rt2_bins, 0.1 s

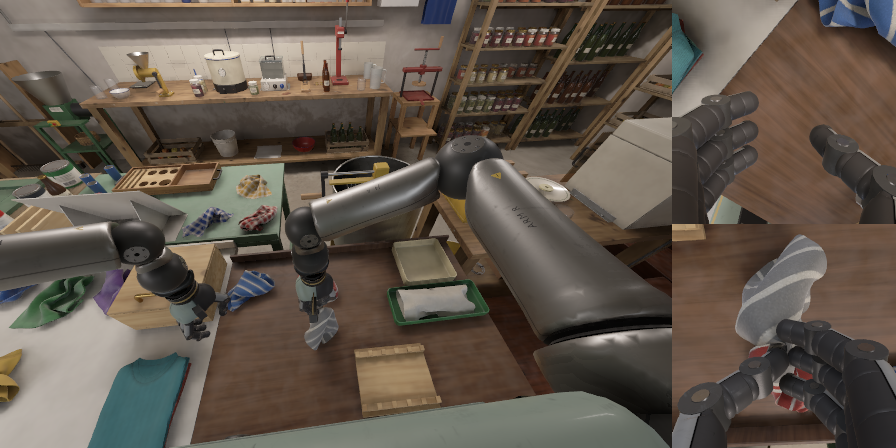R 411 14 167, 0 -1 -100, -1 100 -1, 0, tips 0 -6 142, 23 4 144, 0 11 147, -23 2 144. L 397 297 167, -1 0 -100, 64 -77 -1, 38, tips 0 28 145, 23 -27 147, 0 -27 147, -23 -27 147. Base. Camera 135 -7 776, 68 -8 -73, -11 -99 0

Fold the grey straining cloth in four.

0 128 127 129 128 128 128 255 128 128 128 128 128 128 128 128 128 128 128 128 128 128 128 128 128 128 178 128 128 128 128 128 128 128 128 128 128 128 128 128 128 128
